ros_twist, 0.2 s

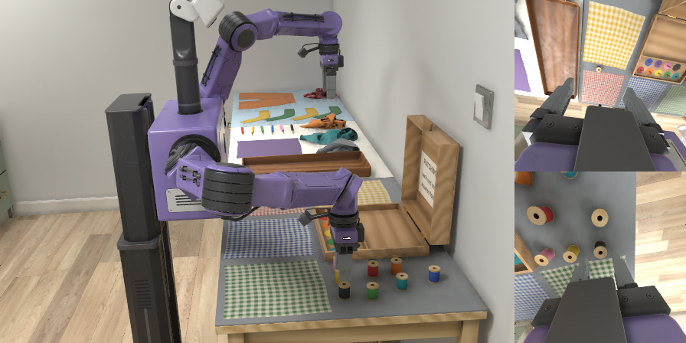R 412 -305 74, 0 0 -100, 0 -100 0, 44. L 469 368 358, 0 0 -100, 0 -100 0, 94. Base. Camera 230 -1493 762, -1 94 -34, 100 -1 -5

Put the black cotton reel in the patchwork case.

right_twist: {linear: {x: 0.003, y: -0.003, z: -0.098}, angular: {x: 0.00, y: 0.00, z: 0.00}}
right_gripper: {position: 0.044}
left_twist: {linear: {x: 0.000, y: 0.000, z: 0.000}, angular: {x: 0.00, y: 0.00, z: 0.00}}
left_gripper: {position: 0.094}
cmd_vel: {linear: {x: 0.000, y: 0.000}, angular: {z: 0.00}}
